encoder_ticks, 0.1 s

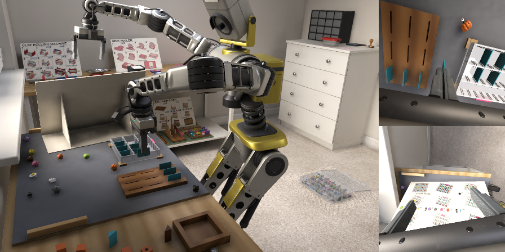R joints 125 29 -125 46 -59 92 74, 586 -318 317, 15 0 -99, -88 -45 -13, 110. L joints 108 41 -116 109 99 -72 75, 415 164 85, 0 0 -100, 18 -98 0, 1. Torso joints 361. Base. Camera 501 1127 551, -23 -90 -37, -97 24 1
3474,2375,622,2568,1380,3095,2885,110,3276,2511,723,3292,3170,1226,2899,1,361,0,0,2048

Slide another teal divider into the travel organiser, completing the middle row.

3474,2377,622,2571,1380,3093,2886,110,3253,2391,751,3233,3188,1235,2957,0,362,0,0,2048
